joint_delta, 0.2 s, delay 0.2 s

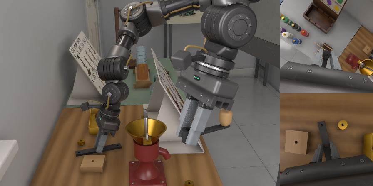R joints 75 24 -115 80 -45 -24 -40, 601 -206 16, 34 1 -94, 5 -100 1, 24. L joints 124 40 -124 133 -68 -9 9, 477 296 317, 35 7 -94, 19 -98 0, 23. Torso joints 776. Base. Camera 683 793 618, -21 -90 -38, -97 24 -3

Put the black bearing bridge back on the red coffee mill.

R552520518576439501526476 L501501500501500501500477 B500500500
